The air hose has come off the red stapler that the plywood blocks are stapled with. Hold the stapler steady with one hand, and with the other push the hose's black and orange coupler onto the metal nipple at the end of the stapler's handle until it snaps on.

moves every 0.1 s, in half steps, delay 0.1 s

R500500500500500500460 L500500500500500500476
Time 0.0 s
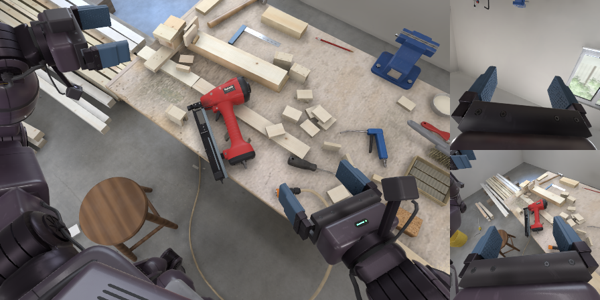C567 R527599281461535585592507539094e592652215 L444590347583526549449504586094e354647320

R501504502500500500460 L503504501500502500500
R499510503499498498460 L506512500503504501500
R498520507499494496500 L513526502506510504500
R499532511498490492463 L520540504506516506500
R499548515499486490500 L528556508509524508500
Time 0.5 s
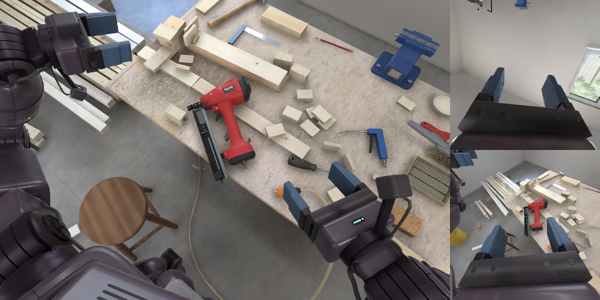C567 R527602282460536584591506541067e591653214 L446594348585526545453501588070e354649319

R498560520498482488500 L535568510512530511500
R499572523496480487500 L537576511513532513500
R502578525495478485500 L539580510514532512500
R502582525497476484500 L539580510514534512500
R504584524495474485500 L539582510514534512500
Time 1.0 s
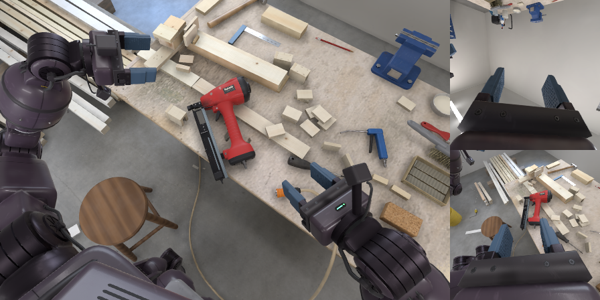C567 R527619287451544575583497556051e589662208 L455612350592531525478488597070e356658316

R506584525496474487500 L539580510514534512500
R507584523494474487500 L539582510513532513500
R507582523494474487500 L537580511513532513500
R509582522494474487500e488518496 L537582511514532512500
R513584521494474487500 L537582511514534512500
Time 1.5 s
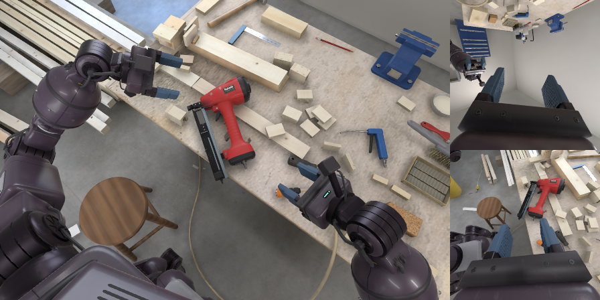C567 R528641294441554560567491574051e586668203 L465633353592540501509475596070e361664316

R515584520494474487500 L537582511515534514500
R518582522494474487500 L535580512515534514500e538512519
R517580520494472489500 L535582510515532514500e542514518
R521580518492472490500 L535582512513532513500
R523580518492474490500 L535582512514532512500
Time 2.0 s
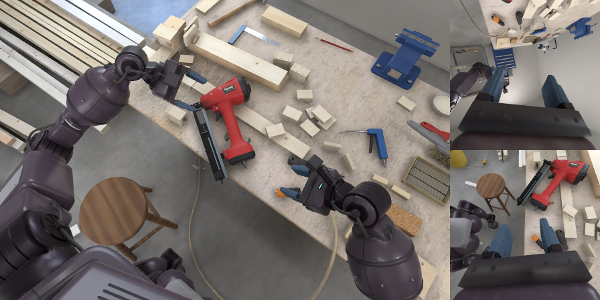C567 R532662299435563542546489588051e584671204 L475655355584551481540466585070e371668320

R523580518494474489500 L535580512514534512500
R524582515492472490500 L535582512515532514500
R528580516492472490500 L534580514515532514500
R528578516493472492500 L534582514515532514500
R528578514493474492500 L534582514513532513500
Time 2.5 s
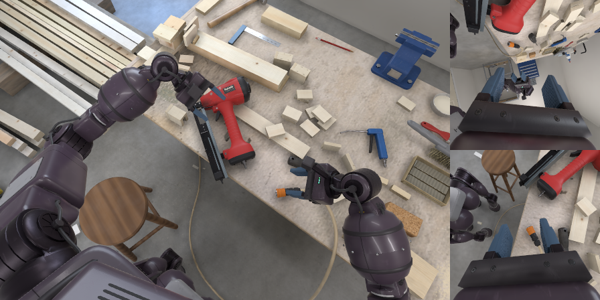C567 R539682303433571521522492597051e582671209 L484676358569563465567462564070e383669326

R530580513493474492500 L534582514513532513500
R529576512493474492500 L532580515515532514500
R528570510493474492500 L534580514515532514500
R526560508496478493500 L530572513514530512500
R521550508496482493500 L525562511511526509500
